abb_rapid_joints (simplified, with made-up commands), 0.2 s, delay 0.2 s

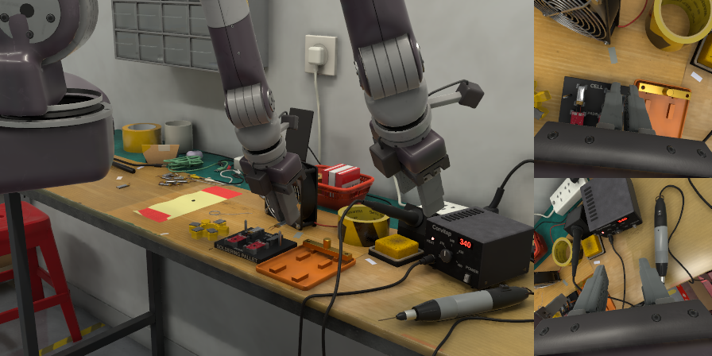R joints 20 38 19 105 103 26 66, 518 -259 176, 50 26 -82, -1 -95 -31, 44. L joints -33 49 30 87 -93 20 -35, 466 13 66, 39 15 -91, 36 -93 0, 10. Torso joints 750. Base. Camera -43 -890 451, 44 85 -30, 89 -46 0
T_ROB_R: MoveAbsJ [20.4,37.7,18.9,104.9,103.2,25.7,65.8], v10, fine, tool0;
T_ROB_R: g_MoveTo 44.0;
T_ROB_L: MoveAbsJ [-33.4,48.9,29.9,87.4,-93.3,20.0,-34.6], v10, fine, tool0;
T_ROB_L: g_MoveTo 10.4;
Set_torso [750.2];
Set_base [0.0,0.0,0.0];

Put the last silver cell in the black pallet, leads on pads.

T_ROB_R: MoveAbsJ [20.5,37.7,19.0,104.9,103.3,25.7,65.8], v10, fine, tool0;
T_ROB_L: MoveAbsJ [-31.6,47.4,36.5,84.7,-101.1,20.1,-28.0], v150, fine, tool0;
T_ROB_L: g_MoveTo 8.9;
Set_base [-0.2,-0.1,0.0];
